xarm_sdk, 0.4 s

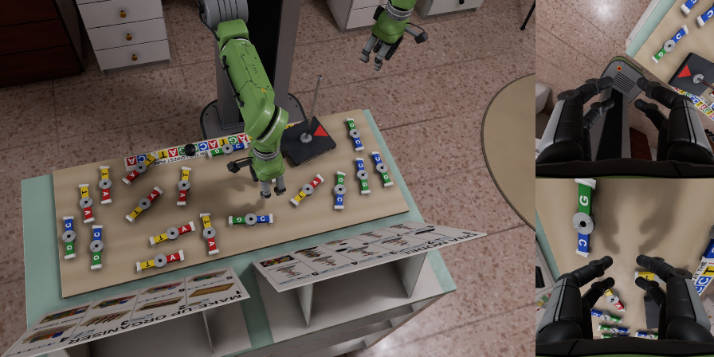R 558 -160 65, 1 6 -100, -99 -10 -2, 32, tips 18 -24 146, 18 24 146, -18 24 147, -18 -24 147. L 331 200 190, -4 -3 -100, 57 -82 0, 32, tips 18 24 146, 18 -24 146, -18 -24 146, -18 24 146. Base. Camera 1078 -366 1063, -46 19 -87, 27 96 6
right.set_servo_cartesian([557.7, -159.8, 65.3, -179.0, 3.2, -84.1])
right.set_gripper_position(216)
right.move_thumb(18.0, -23.9, 146.4)
right.move_index(18.4, 24.2, 146.5)
right.move_middle(-18.4, 23.9, 146.6)
right.move_ring(-18.4, -24.1, 146.6)
left.set_servo_cartesian([330.7, 199.8, 189.6, 179.9, 2.7, 35.0])
left.set_gripper_position(214)
left.move_thumb(18.4, 24.0, 146.2)
left.move_index(18.4, -23.8, 146.4)
left.move_middle(-18.4, -23.8, 146.4)
left.move_ring(-18.4, 23.8, 146.4)
base.move(0.0, 0.0, 0.0)

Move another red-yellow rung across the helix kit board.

right.set_servo_cartesian([518.8, -257.6, 73.2, -179.8, 3.0, -112.2])
right.move_index(18.4, 24.3, 146.4)
right.move_middle(-18.4, 23.6, 146.5)
right.move_ring(-18.4, -23.7, 146.5)
left.set_servo_cartesian([330.9, 199.7, 189.6, 179.9, 2.7, 35.0])
left.set_gripper_position(215)
left.move_thumb(18.4, 24.3, 146.3)
left.move_index(18.4, -24.1, 146.5)
left.move_middle(-18.4, -24.1, 146.5)
left.move_ring(-18.4, 24.1, 146.5)
base.move(0.0, 0.1, 0.0)
